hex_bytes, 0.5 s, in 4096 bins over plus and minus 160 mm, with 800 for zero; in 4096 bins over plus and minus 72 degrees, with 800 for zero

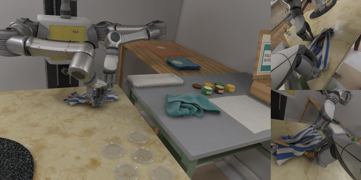R -121 467 783, 0 100 0, 49 0 87, 1, tips 17 41 134, 25 67 135, 6 50 135, -11 53 131. L -95 451 975, 0 99 14, -6 -14 99, 24, tips 15 -30 134, 25 -71 135, 7 -70 135, -11 -71 131. Base. Camera 1245, 6 44 90, 99 -13 0

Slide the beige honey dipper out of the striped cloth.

800800800800800800FFF80080080080080080080080080080080080080181A707800800800C58800800800800800800800800800800800800800800800
